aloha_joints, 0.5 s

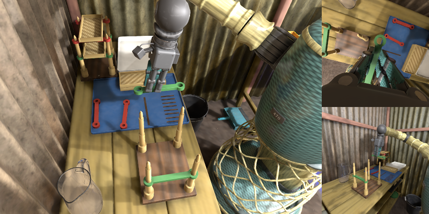R joints 121 53 82 124 104 93 82, 601 -187 294, 19 -4 -98, -21 -98 0, 16. Torso joints 431. Camera 792 303 766, -28 -61 -74, -93 38 4
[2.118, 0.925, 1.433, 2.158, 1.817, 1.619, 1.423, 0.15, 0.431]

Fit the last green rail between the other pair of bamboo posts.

[2.109, 0.834, 1.438, 2.124, 1.821, 1.596, 1.475, 0.00, 0.432]
